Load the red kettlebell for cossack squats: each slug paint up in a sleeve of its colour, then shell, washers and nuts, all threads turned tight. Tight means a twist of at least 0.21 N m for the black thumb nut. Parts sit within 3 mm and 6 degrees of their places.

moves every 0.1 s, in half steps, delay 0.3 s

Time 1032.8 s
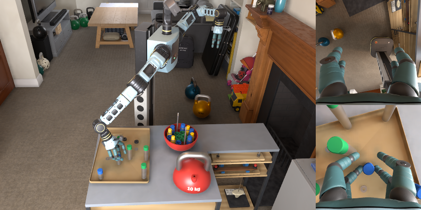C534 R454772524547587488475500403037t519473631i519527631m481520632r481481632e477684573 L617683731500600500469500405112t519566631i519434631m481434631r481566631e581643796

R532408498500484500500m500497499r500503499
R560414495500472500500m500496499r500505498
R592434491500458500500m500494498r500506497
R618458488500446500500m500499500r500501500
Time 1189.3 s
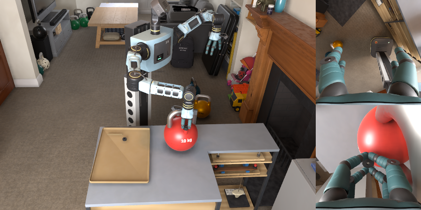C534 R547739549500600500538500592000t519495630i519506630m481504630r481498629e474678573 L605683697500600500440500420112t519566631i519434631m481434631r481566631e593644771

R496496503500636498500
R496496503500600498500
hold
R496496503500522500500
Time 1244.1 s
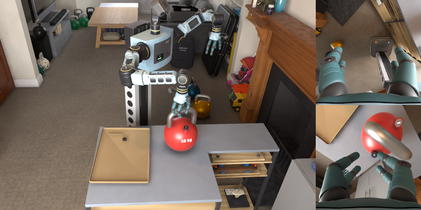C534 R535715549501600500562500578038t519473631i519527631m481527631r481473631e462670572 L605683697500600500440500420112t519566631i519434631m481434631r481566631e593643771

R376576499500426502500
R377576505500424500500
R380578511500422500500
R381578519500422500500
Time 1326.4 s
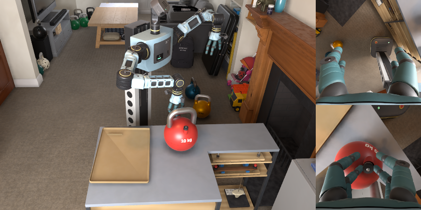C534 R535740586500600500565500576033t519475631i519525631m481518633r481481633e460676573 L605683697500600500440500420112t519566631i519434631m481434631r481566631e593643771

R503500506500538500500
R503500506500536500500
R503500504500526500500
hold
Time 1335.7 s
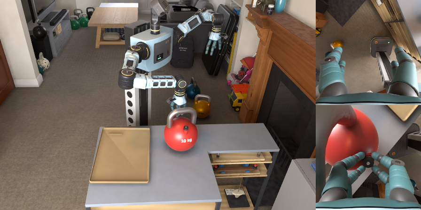C534 R538739583500600500432500573013t519485631i519515631m481515631r481485631e463675573 L605683697500600500440500420112t519566631i519434631m481434631r481566631e593643771

hold
hold
R500502500t500505500i500496500m500495500r500505500
hold
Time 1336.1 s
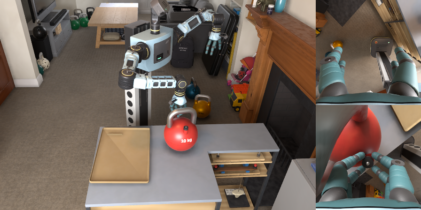C534 R538740583500600500425500566013t519485631i519515631m481515631r481485631e463675573 L605683697500600500440500420112t519566631i519434631m481434631r481566631e593643771

R500502498t500505500m500495500
R498500500500502498500t500505500i500496500m500495500r500505500
R498500500500514498500t499500500i500496500m500495500r500505500
R498500500500532500500t500499500i500496500m500495500r500502500
R498500500500552500500t500505498i500494498m500493497r500507497
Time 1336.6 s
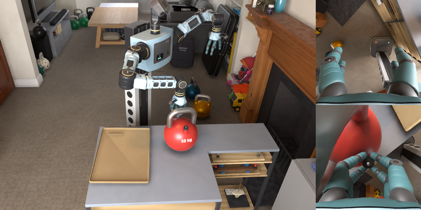C534 R538740583500600500425500567004t519491631i519511631m481510631r481490631e463676573 L605683697500600500440500420112t519566631i519434631m481434631r481566631e593643771

R498500500500568500500t500516492i500482490m500480488r500520489
R498500500500578500500t500521488i500475484m500473482r500527483
R498498500500580500500t500519489i500473482m500471480r500528481
R498498500500560500500t500518489i500473480m500470478r500530478
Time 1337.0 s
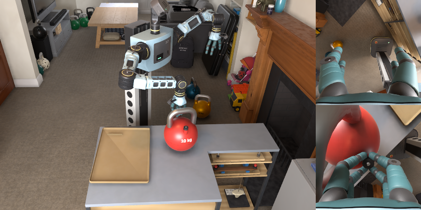C534 R538740583500600500439500579000t519491631i519508631m481507631r481493631e463676573 L605683697500600500440500420112t519566631i519434631m481434631r481566631e593643771

R498496502t499516491i500474482m500473481r500527481
Rt499518489i500473480m500471479r500527479
Ri500472480m500470478r500528479
Rt499520488i500471478m500468476r500528478
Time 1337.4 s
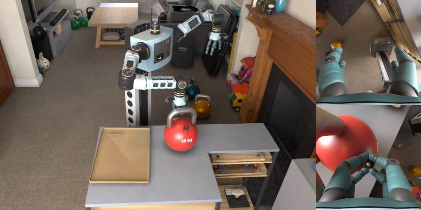C534 R538741583500600500475500597000t520497628i519504629m481504629r481498628e463677573 L605683697500600500440500420112t519566631i519434631m481434631r481566631e593643771

Rt499521487i500470477m500467475r500528478
Ri500469476m500467474
R498498502500502500500r500528478
R498498502500516500500i500470477m500466474e504496499
R498498502500532500500
R498498502500550500500
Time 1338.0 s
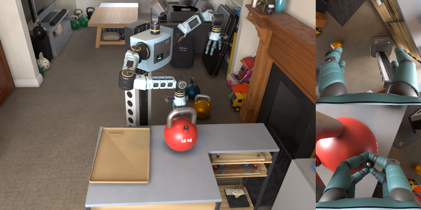C534 R538741583500600500476500597000t520497629i519504629m481505630r481499628e463677573 L605683697500600500440500420112t519566631i519434631m481434631r481566631e593643771

R498498502500560498500
R498498502498566498500t499522486
R498498500498566500500m500464472
R498498500500548500500
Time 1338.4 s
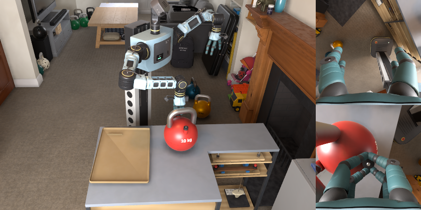C534 R538741583500600500494500600000t520496629i519505629m481507631r481500627e463676573 L605683697500600500440500420112t519566631i519434631m481434631r481566631e593643771

hold
Rm500462471r500525480
hold
hold
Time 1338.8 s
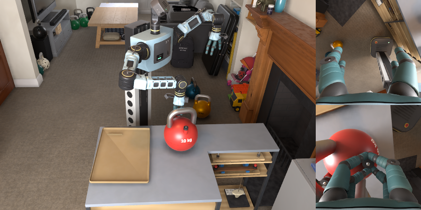C534 R538741583500600500526500597000t520495629i519504629m481509632r481502626e463677573 L605683697500600500440500420112t519566631i519434631m481434631r481566631e593643771

R498494500r500524481
R498490500t499515491i500478485m500471480r500516489
R498488500500488500500t499501498i500495497m500489493r500498500
R498490500500466498500t499491502i500509502m500504499r500485505
R498492500500428498500t499490502i500510502m500505499r500483505
R500496500500396500500i500509502e504494499
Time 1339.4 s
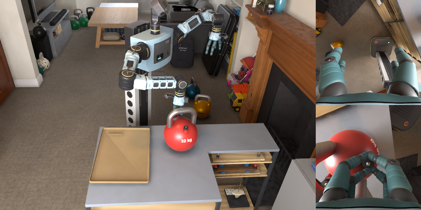C534 R538740583500600500527500596000t519495629i519505629m481510632r481502626e463677573 L605683697500600500440500420112t519566631i519434631m481434631r481566631e593643771

R498500500500372500500i500507501r500485505
R498500500500360500500i500503500r500490502
R498500500500356500500i500501500r500497501
R498498502498356500500r500501500
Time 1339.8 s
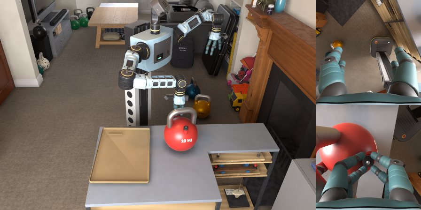C534 R538739583500600500478500598013t518485631i519514631m481514631r481487630e463676573 L605683697500600500440500420112t519566631i519434631m481434631r481566631e593643771

R498498502498356500500e506494499
R498498502500364500500
R498500500500400500500
hold
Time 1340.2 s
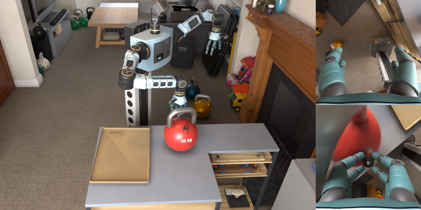C534 R538739583500600500415500553014t518485631i519515631m481515631r481484631e463676573 L605683697500600500440500420112t519566631i519434631m481434631r481566631e593643772

hold
hold
R498498500500498500500
hold
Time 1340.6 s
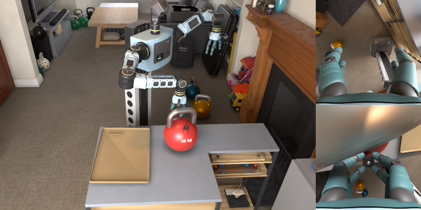C534 R538739583500600500401500512014t518485631i519515631m481515631r481485631e463675573 L605683697500600500440500420112t519566631i519434631m481434631r481566631e593643771

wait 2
R497472507t500492500i500508500m500508500r500492500
R496444509
R494412513
R495392517
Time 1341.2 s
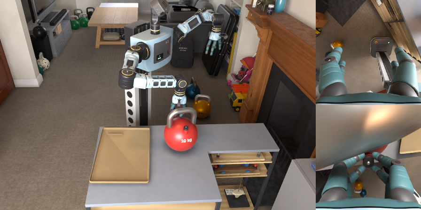C534 R538739583500600500401500511014t518485631i519515631m481515631r481485631e463675573 L605683697500600500440500420112t519566631i519434631m481434631r481566631e593643771

R491386528500496500500
R486386543500490500500
R477398563500480500500e500468500
R469412585500470500500e506468501
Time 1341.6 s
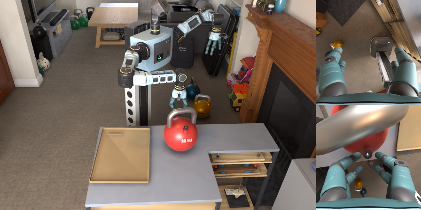C534 R538728585500600500401500511029t518477631i519523631m481522631r481477631e462672573 L605683697500600500440500420112t519566631i519434631m481434631r481566631e593643771

R463430603500462502500e510472500
R458444612500460502500e514476499
R459458606502460502500
R465466592502466502500
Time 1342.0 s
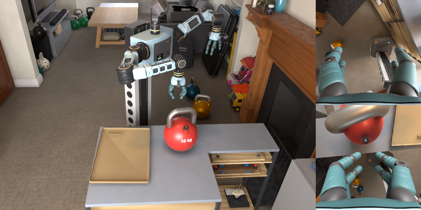C534 R534710595501600499400501500030t518477631i519523631m481523631r481477631e462666573 L605683697500600500440500420112t519566631i519434631m481434631r481566631e593643771

R475480562502476502500
R486488533
hold
hold
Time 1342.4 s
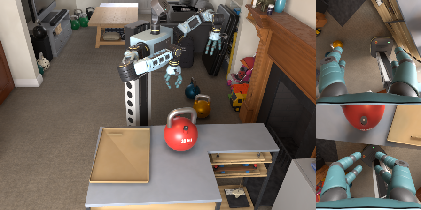C534 R528703611501600499402500480030t518477631i519523631m481523631r481477631e465663573 L605683697500600500440500420112t519566631i519434631m481434631r481566631e593643771

hold
hold
hold
hold
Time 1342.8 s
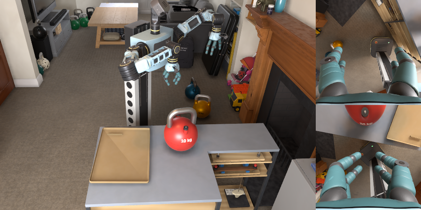C534 R527702614500600500403500476030t518477631i519523631m481523631r481477631e465663572 L605683697500600500440500420112t519566631i519434631m481434631r481566631e593643771

hold
hold
hold
hold
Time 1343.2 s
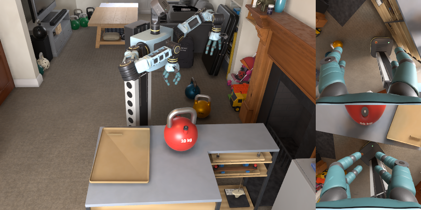C534 R527702614500600500403500476030t518477631i519523631m481523631r481477631e465663572 L605683697500600500440500420112t519566631i519434631m481434631r481566631e593643771

hold
hold
hold
hold
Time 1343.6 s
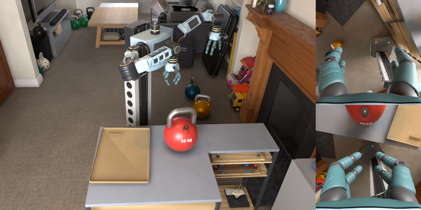C534 R527702614500600500403500476030t518477631i519523631m481523631r481477631e465663572 L605683697500600500440500420112t519566631i519434631m481434631r481566631e593643771

done
